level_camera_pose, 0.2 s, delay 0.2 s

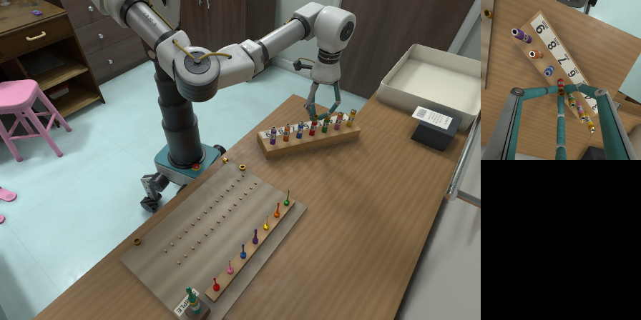R 238 600 738, 1 100 2, 76 -2 65, 12, tips 0 -12 198, 11 6 199, -10 6 198. Base. Camera 724, -1 74 67, 100 1 0
R560650434501600502576498565012t500500500i500500500m500500500 B500500500

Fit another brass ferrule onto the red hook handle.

R559652434501600502576498565012t500517494i475486488m523486490
